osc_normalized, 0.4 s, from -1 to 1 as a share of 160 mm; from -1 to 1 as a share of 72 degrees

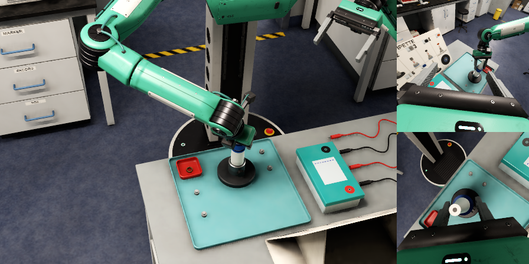R 538 -145 151, -37 29 -88, 62 79 0, 55. L 513 107 421, 54 -68 -49, -79 -61 -3, 110. Camera 1448 -444 1191, -67 14 -73, 20 98 0

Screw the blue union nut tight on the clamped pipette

[0.004, 0.005, 0.002, 0.001, -0.001, 0.579, 0.00, 0.000, 0.004, 0.000, 0.000, 0.000, 0.000, -1.00]
